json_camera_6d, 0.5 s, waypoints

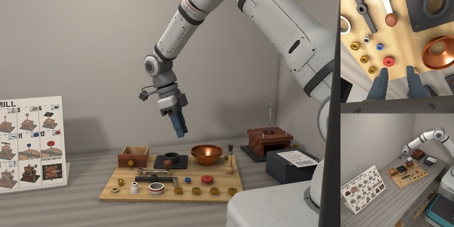R 37 57 1046, 33 93 16, 31 -26 91, 30. Base. Camera 488, -3 -97 -26
{"arm": {"position": [0.037, 0.057, 1.046], "rotation": [-0.892, 0.253, 0.375, 0.309, -0.265, 0.913], "gripper": 0.030}, "base": [0.000, 0.000, 0.000]}

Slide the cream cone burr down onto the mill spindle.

{"arm": {"position": [-0.103, 0.146, 0.974], "rotation": [-0.832, 0.391, 0.394, 0.314, -0.255, 0.915], "gripper": 0.030}, "base": [0.000, 0.000, 0.000]}
